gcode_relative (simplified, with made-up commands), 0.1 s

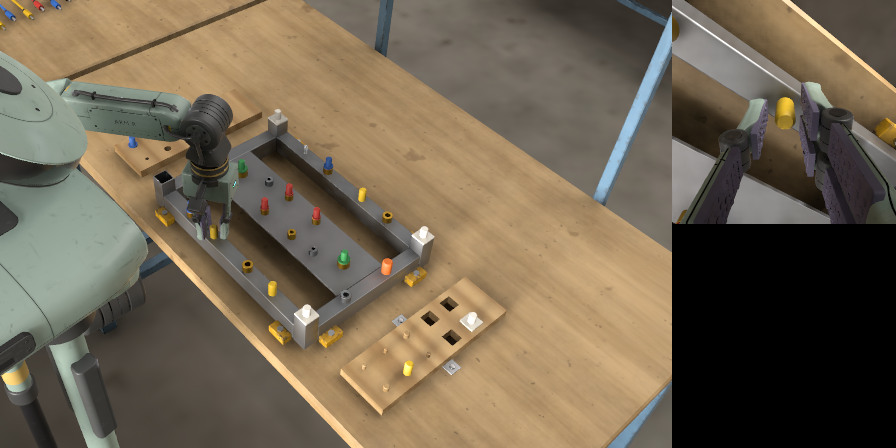R 489 35 66, 0 0 -100, -49 87 0, 25. Base. Camera -139 -736 1146, 54 42 -73, 67 -74 6

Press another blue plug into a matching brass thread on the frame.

G91 G1 X0.1 Y1.5 Z12.0 A0.0 B0.0 C0.0 S26.4
